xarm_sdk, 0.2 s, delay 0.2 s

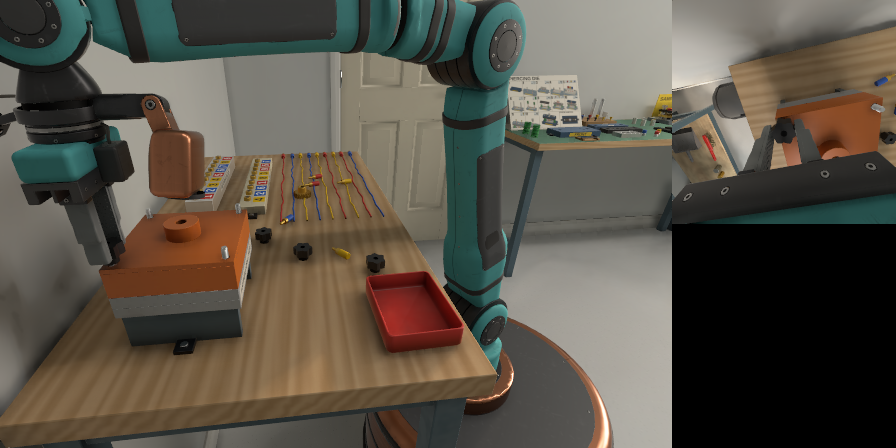R 584 420 147, 0 0 -100, 29 -96 0, 29. Camera 273 731 349, 14 -88 -45, -99 -15 -1
arm.set_servo_cartesian([583.6, 419.6, 146.7, -179.9, -0.2, 16.6])
arm.set_gripper_position(227)

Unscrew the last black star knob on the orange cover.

arm.set_servo_cartesian([583.1, 419.4, 147.1, -179.9, -0.1, 24.0])
arm.set_gripper_position(0)
